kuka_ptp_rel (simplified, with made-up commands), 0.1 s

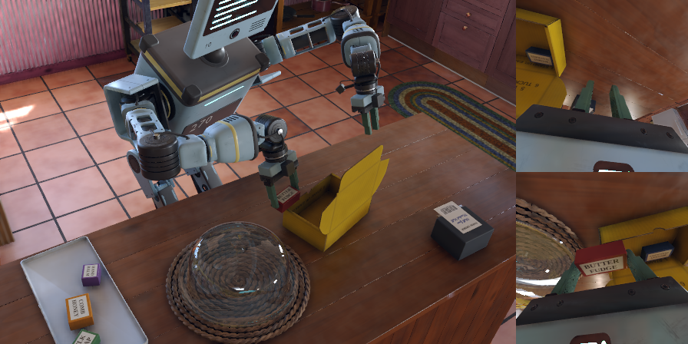R joints 133 33 -97 111 83 -82 78, 522 -114 119, 34 1 -94, 0 100 1, 79. L joints 151 48 -111 104 96 -77 53, 558 256 193, 34 0 -94, 2 100 1, 30. Torso joints 396. Base. Camera 1181 -1027 1104, -50 60 -63, 74 67 5

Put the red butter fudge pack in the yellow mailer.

R: PTP_REL {A1 -1.14, A2 -3.14, A3 0.20, A4 -5.63, A5 -0.21, A6 0.49, A7 -2.38}
R: GRIP(78.3)
L: PTP_REL {A1 -0.11, A2 -0.02, A3 -0.05, A4 0.01, A5 -0.05, A6 0.08, A7 0.03}
